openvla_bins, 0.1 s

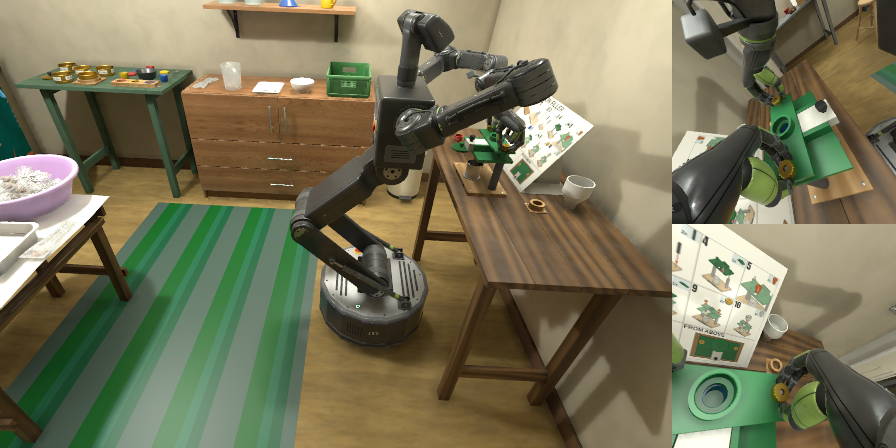R 572 -261 1213, -2 80 60, 87 31 -39, 15, tips 6 34 122, 24 66 125, 6 62 124, -10 43 56, -22 42 51. L 584 -365 1353, -2 80 60, -16 -60 78, 19, tips 12 -31 124, 24 -66 125, 6 -64 125, -10 -43 56, -22 -42 51. Base. Camera 1476, 3 -80 -60

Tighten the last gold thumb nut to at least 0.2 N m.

128 128 128 127 163 155 0 128 128 128 128 128 128 128 128 128 128 128 128 128 128 128 128 128 127 126 160 152 11 128 128 128 128 128 128 128 128 128 128 128 128 128 128 128 128 128 128
